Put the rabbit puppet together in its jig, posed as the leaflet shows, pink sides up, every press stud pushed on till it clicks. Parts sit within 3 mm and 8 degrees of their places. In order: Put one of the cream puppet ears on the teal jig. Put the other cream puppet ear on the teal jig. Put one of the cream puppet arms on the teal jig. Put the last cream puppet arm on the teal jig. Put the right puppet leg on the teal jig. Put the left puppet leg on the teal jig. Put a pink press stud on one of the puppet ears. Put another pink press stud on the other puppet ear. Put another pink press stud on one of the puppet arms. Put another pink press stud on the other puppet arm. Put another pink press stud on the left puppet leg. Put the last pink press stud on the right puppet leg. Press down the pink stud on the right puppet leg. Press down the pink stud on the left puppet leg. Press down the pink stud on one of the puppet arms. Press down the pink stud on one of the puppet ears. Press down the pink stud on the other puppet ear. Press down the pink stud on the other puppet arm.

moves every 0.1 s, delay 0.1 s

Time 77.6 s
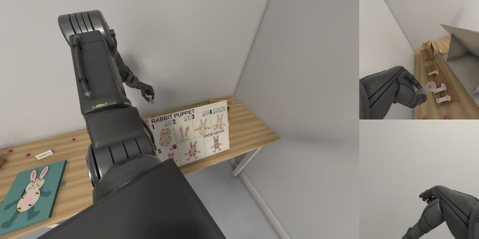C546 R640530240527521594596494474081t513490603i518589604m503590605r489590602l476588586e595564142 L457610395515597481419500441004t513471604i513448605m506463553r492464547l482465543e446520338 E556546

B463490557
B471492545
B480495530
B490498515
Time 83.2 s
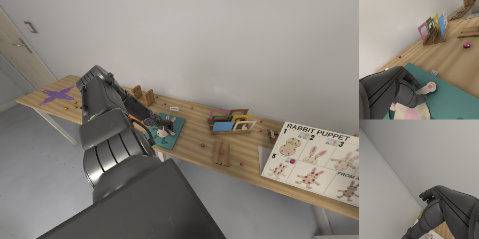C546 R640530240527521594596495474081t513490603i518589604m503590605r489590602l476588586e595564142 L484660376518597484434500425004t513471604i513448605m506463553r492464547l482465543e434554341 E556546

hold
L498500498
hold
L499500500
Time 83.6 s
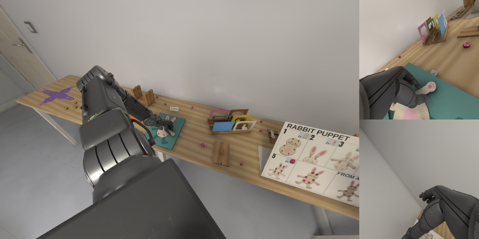C546 R640530240527521594596495474081t513490603i518589604m503590605r489590602l476588586e595564142 L484660376518597484434500425004t513471604i513448605m506463553r492464547l482465543e434554341 E556546

hold
L501500500
hold
L500500499
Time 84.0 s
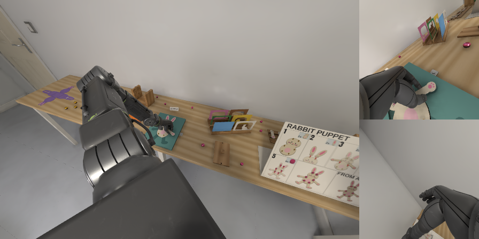C546 R640530240527521594596495474081t513490603i518589604m503590605r489590602l476588586e595564142 L484661376518597484434500425004t513471604i513448605m506463553r492464547l482465543e434554341 E556546

hold
L499500499
hold
hold
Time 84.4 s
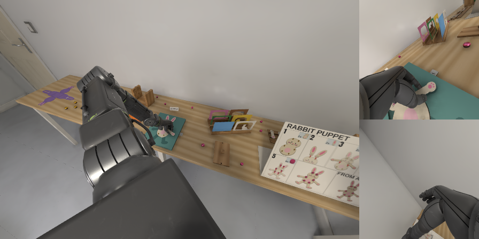C546 R640530240527521594596495474081t513490603i518589604m503590605r489590602l476588586e595564142 L484661376518597484434500425004t513471604i513448605m506463553r492464547l482465543e434555341 E556546

hold
Lt501492498i501508498
Lt500501500i500501500
Li500499500
Lt500502500i500499500
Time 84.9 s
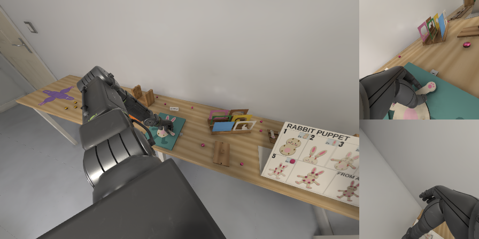C546 R640530240527521594596495474081t513490603i518589604m503590605r489590602l476588586e595564142 L484661376518597484434500425006t513473605i513447606m506463553r492464547l482465543e434555341 E556546

Lt500502500i500498500
Lt500503500i500498500
Lt500506500i500495500m500500503r500500502l500500502
Lt500506500m500500505r500501503l500501503
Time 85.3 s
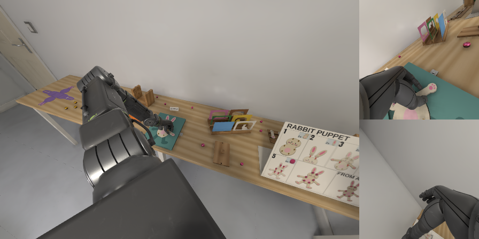C546 R640530240527521594596495474081t513490603i518589604m503590605r489590602l476588586e595564142 L484661376518597484434500425008t513474604i513445606m506463553r492464547l482465543e434555341 E556546

Lt500505500r500502506l500502505
Lt500501500m499500505r500501505
L499493500m499500504r500500503l500500503
L498481500501502501500m500501503r500500502l501500501
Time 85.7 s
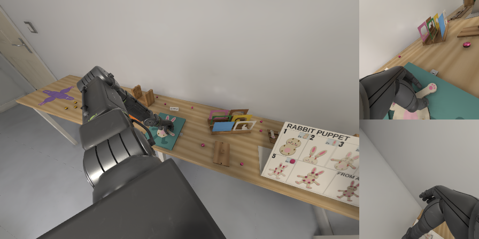C546 R641530240527521594596495474081t513490603i518589604m503590605r489590602l476588586e595564142 L484661376518597484434500425016t513480604i513441606m505463559r492466553l482467548e434555341 E556546

L493466506502506502500i500501500m500501502r500500502l501500501
L484451515504511504500i500502500l501500501
L476442524506515506500m500500501l500500501
L470439529507518507500r500500501l500500501
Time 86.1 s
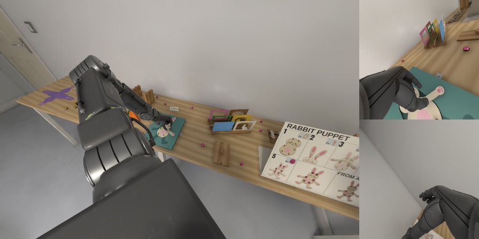C546 R640530240527521594596495474081t513490603i518589604m503590605r489590602l476588586e595564142 L481650379515598486429501430014t513479604i513442606m505464562r492466555l482467549e434546340 E556546

L468441531507519507500
L468447531507518506500
L472456526506515504500
L479468519504511503500e514483500
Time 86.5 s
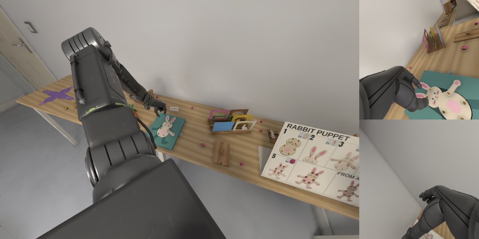C546 R641531240527521594596495473081t513490603i518589604m503590605r489590602l476588586e594564142 L472633389506599492417500444014t513479604i513442606m505464562r492466555l482467550e440530340 E556546

L486480511
L493489505501503501500
L497495502
hold
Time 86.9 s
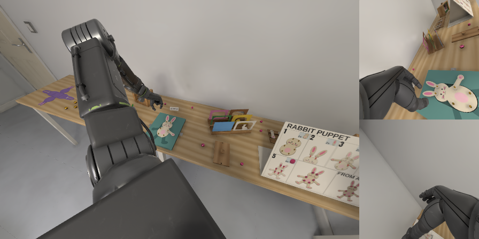C546 R640530240527521594596495474081t513490603i518589604m503590605r489590602l476588586e595564142 L466625394503600495412500452014t513479604i513442606m505464562r492466555l482467550e444525340 E556546

hold
hold
hold
B503500494
B508501484
